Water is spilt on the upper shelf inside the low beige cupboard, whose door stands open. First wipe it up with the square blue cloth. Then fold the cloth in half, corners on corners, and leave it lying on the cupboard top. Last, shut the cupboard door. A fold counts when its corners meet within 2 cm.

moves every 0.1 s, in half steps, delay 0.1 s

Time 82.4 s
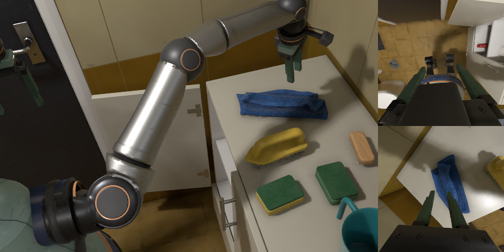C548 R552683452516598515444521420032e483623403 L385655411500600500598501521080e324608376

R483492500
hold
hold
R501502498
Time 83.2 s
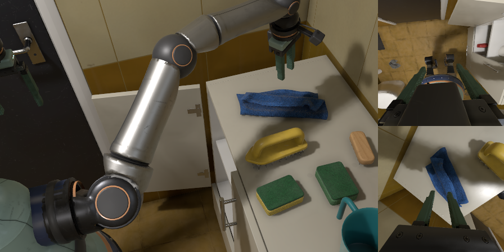C548 R546680451512598513433518428032e480621403 L385655411500600500598500521080e324608376

R526522482507486488500
R536532475509480482500
R541536473510476480500
R543538472511474478500
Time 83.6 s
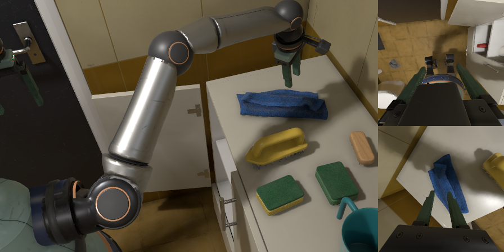C548 R552685448519596520443527422032e479617401 L385655411500600500598500521080e324608376

R543540472511476478500
R541540473513476479500e537480456
R532538480509480484500
R522538487504486489500
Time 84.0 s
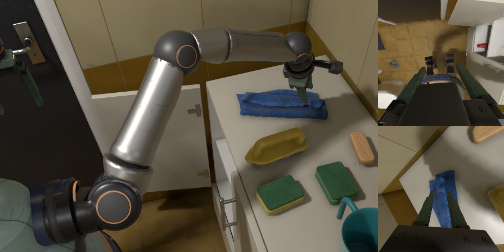C548 R561693442528590533464541416032e484613394 L385655411500600500598500521080e324608376

R516536498503494493500
R507530505
R502524505500500500500
R502516505
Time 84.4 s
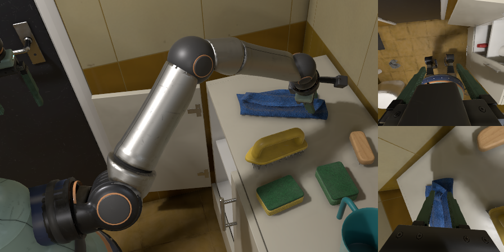C548 R565701441531588537472545415032e489615391 L385655411500600500598500521080e324607376

hold
hold
hold
R499502502500500500494
